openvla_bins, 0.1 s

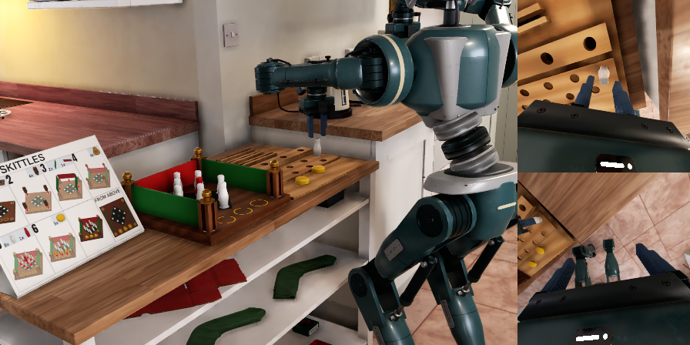R 472 -370 1945, 4 95 30, 89 -17 43, 110. L 195 -132 1971, 4 95 30, 94 -14 32, 35. Base. Camera 1295, -4 -95 -30

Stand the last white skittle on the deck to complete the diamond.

128 128 128 128 128 128 255 128 133 130 128 128 128 80 128 128 128
